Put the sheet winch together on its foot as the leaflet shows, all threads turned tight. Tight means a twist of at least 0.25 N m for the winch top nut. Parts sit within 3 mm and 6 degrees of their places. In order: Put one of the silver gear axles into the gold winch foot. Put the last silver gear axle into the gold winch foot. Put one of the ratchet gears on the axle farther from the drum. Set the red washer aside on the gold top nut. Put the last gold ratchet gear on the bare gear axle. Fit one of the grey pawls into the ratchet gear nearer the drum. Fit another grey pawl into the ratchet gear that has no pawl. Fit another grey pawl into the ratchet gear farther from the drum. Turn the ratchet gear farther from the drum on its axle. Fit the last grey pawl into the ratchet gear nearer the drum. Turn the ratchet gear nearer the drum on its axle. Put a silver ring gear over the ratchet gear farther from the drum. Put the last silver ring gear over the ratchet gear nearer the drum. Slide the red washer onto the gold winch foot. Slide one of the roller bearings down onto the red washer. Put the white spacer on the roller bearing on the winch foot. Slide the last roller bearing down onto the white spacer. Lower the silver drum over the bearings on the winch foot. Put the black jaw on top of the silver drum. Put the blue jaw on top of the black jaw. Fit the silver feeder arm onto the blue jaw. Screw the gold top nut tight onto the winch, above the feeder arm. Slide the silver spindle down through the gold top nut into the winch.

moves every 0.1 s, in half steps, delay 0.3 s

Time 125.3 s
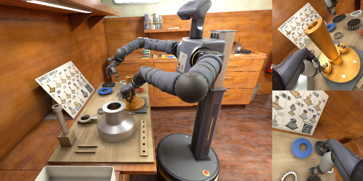C526 R452594510500600500418500557053t515500624i515593626m507544574r490541566l479539559e511537567 L488604435499600510592505462002t516465625i516440626m507456567r490458559l478460554e542546347

hold
hold
hold
L500500500501500496500
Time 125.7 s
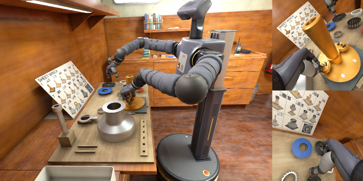C526 R452594510501600500418500557053t515500624i515593626m507544574r490541566l479539559e511537567 L487605435498600510592505462002t515465625i516440625m507456567r490458559l478460554e542547347

L498500500501500492500
hold
L498500500
L500504500
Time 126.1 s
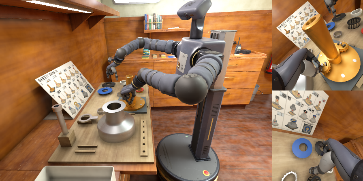C526 R452594510500600500418500557053t515500624i515593626m507544574r490541566l479539559e511537567 L488605435501600510592503462002t515465625i516440625m507456567r490458559l478460554e541546347

L502506500
L502508500
L500506500
L500504500
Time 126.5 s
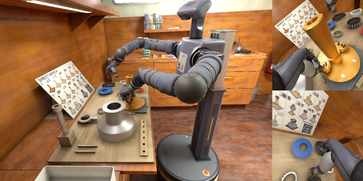C526 R452594510501600500418500557053t515500624i515593626m507544574r490541566l479539559e511537567 L487605435502599510593502462002t515465625i516440625m507456567r490458559l478460554e541547347

hold
hold
hold
Lt500497499i500503499
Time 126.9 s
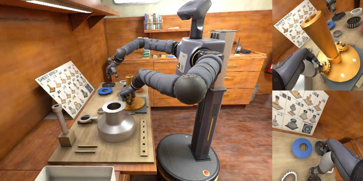C526 R452594510501600500418500557053t515500624i515593626m507544574r490541566l479539559e511537567 L487607435502599510593502462002t515465625i516440625m507456567r490458559l478460554e541547347

L500498500t500501500i500501500
L500496500t500502500i500499500
L500494500498498500500t500502500i500497500
L500486500498494500500t500503500i500496500
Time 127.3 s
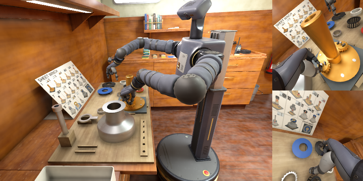C526 R452594510501600500418500557053t515500624i515593626m507544574r490541566l479539559e511537567 L487607435502599510593502462002t515465625i516440625m507456567r490458559l478460554e541547347

L502480500500488500500t500508500i499492500m500500502r500500502l500500501
L504484501500474500500t500516500i499485500l501501503
L506490501500460500500t500519499i499482500l501502503
L505498505500448500500i500487500m500500502r500500502l501502503e464500529
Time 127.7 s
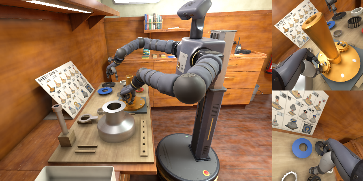C526 R452594510501600500418500557053t515500624i515593626m507544574r490541566l479539559e511537567 L487605435502600510594501465007t515469625i516437625m507456567r490458559l478460554e541546348

L503504506500440500500m499501505r500500502l500500502
L501508508500438500500l500500502
L501510508500438498500m500500504r500500502e444506557
L501512508498446498500r500500502l500500502
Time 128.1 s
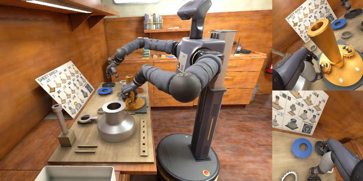C526 R452594510500600500418500557053t515500624i515593626m507544574r490541566l479539559e511538567 L488603436499599510600502496035t515487624i515419626m507456569r490459562l479462557e534547353

L499516508496456497500
L501524506496472497500r500501502
L500528502498486498500
L500520500
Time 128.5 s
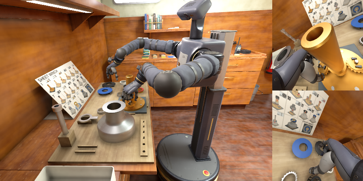C526 R452594510501600500418500557053t515500624i515593626m507544574r490541566l479539559e511538567 L488605437496600509593501537037t515489624i515418626m506456574r490459564l479461559e524549364

hold
hold
L502500500
hold
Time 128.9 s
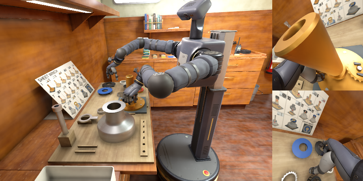C526 R452594510501600500418500557053t515500624i515593626m507544574r490541566l479539559e511538567 L488610438496600507589500546037t515489624i515418626m507456574r490460566l478461560e522551366

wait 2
Lt500495500i500505500
L500502500502500502500
L500500500t500495500i500505500
L500498500t500496500i500506500
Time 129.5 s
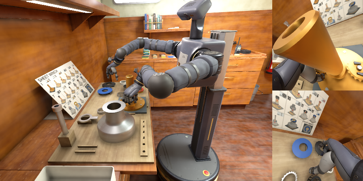C526 R452594510501600500418500557053t515500624i515593626m507544574r490541566l479539559e511538567 L488610438496600507589500546036t515488624i515419626m507456574r490460566l478461560e522551366

hold
L500500500500502500500t500496500i500506500
L500500500500514500500i500506500
L500500500500528500500t500501500i500506500
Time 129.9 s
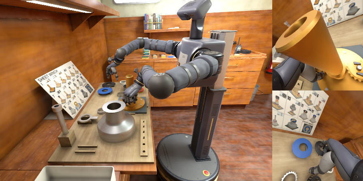C526 R452594510501600500418500557053t515500624i515593626m507544574r490541566l479539559e511538567 L488610438495600508589500546027t515483624i515426626m507456574r490460566l478461560e522552366

L500500500500538500500t500497500i501505499
L500500500500546500500t500491499i501508498m500500498r500500498l501499498e532486462
L500500500500552500500t501486498i502511497m500500497r500500497
L500500502500556500500m500500497l501500497
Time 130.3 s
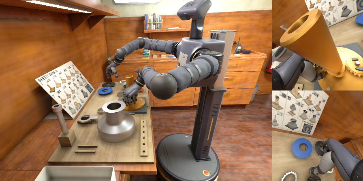C526 R452594510501600500418500557053t515500624i515593626m507544574r490541566l479539559e511538567 L488610438497600508595501530026t515484624i515429626m507456574r490460566l479461560e526551362

L500500502500558500500t501487498i501512498m500500497r500500497l501500497
L500500500500558500500m500500497r500500497
L500500500500558500500m500500497r500500497l500500498e530484472
L500500500500556500500m500500497r500500497l500500498
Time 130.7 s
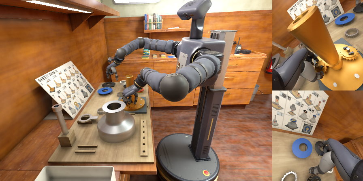C526 R452594510501600500418500557053t515500624i515593626m507544574r490541566l479539559e511537567 L488610438501600508599500490024t515482624i515429625m507456571r490460562l479461557e533548354

L500502502500554498500
L500502502500550498500i502512497m500500497r500499497l500499498
L500502500500542500500
L500502500500534500500m500500497l500499498
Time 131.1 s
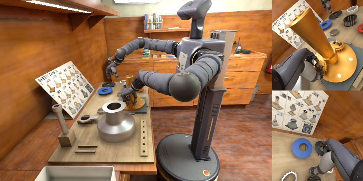C526 R452594510500600500418500557053t515500624i515593626m507544574r490541566l479539559e511537567 L488610438504600507587500450024t515482624i515429626m507456567r491460559l479461554e538545349

L500500500500520500500
Lm500499498r499499499l500499499
hold
hold
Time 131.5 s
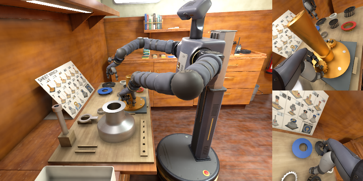C526 R452594510501600500418500557053t515500624i515593626m507544574r490541566l479539559e511537567 L488610438506600506572500431024t515482624i515429625m507456564r491459557l479459552e539544349

hold
Lt500494499i500506499
L500498500t501500500i500501500
Lt500502500i500498500
L500494500t500503500i500497500
L498484500500496500500t500503500i500496500
L494476497500490498500t500507500i500491500m500501503r500500502l500501502
L475476489503476496500t500514500i500484500m500501507r501503503l500501504e500482502
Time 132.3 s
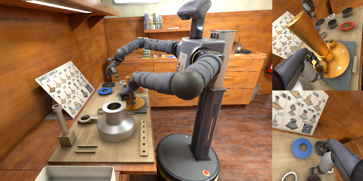C526 R452594510501600500418500557053t515500624i515593626m507544574r490541566l479539559e511537567 L488609438506600506572500431028t515484624i515427625m507455563r490458556l478459551e539544349

L452482481503460492500t500514500i500484500m500502507r500501506l500501503
L426490482505446493500t500509500i500489500m500500507r500501504l501502503
L407498487505438495500m500500505r500500503l501502503
L400510492505434497500r500500502
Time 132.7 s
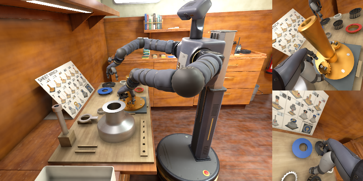C526 R453594510501600500418500557053t515500624i515593626m507544574r490541566l479539559e511538567 L483605436508599509583498444047t515496625i515412626m507457569r490460560l478460555e539541349

L399516498504434499500r500500502
L403522503504434503500r500500502l500500502e446512555
L409526503503436505500r500500502e445516563
L421528505503438506500r500500502e451520562
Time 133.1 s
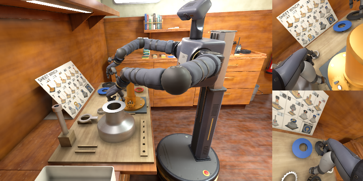C526 R452594510500600500418500557053t515500624i515593626m507544574r490541566l479539559e511538567 L462606434506599516599496488053t515500624i515407626m507457574r490460563l479462557e529543358

L437526505503444506500l500499501e458520559
L463524503501460504500e472518545
L484522502499476504500
L496514499499488504500
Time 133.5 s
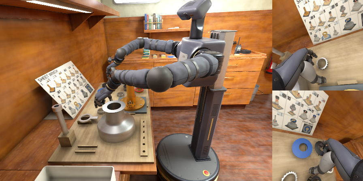C526 R452594510501600500418500557053t515500624i515593626m507544574r490541566l479539559e511538567 L445611435495598519595499532053t515500624i515407626m507457574r490460566l478462559e519546370

hold
L502500500500500500500
hold
hold
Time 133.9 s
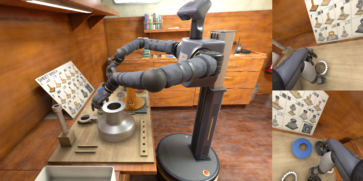C526 R452594510501600500418500557053t515500624i515593626m507544574r490541566l479539559e511538567 L443614435490598519590501543053t515500624i515407626m507457574r490460566l478461560e517549374

R512512488497496504500
R524526473493492505500
R541544455487484506500
R550558442483480510500e501534506
R555564439483478510500e500534502
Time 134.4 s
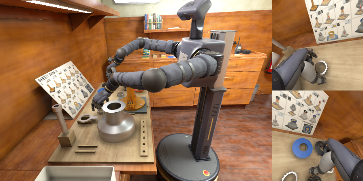C526 R454595508499600499417500555053t515500624i515593626m507544574r490541566l479539559e511539567 L443614436491598519590500543053t515500624i515407626m507457574r490460566l478461560e517549374

R550560444483480508500
R535552463487484506500
R519540480489490505500
R507522493494494501500
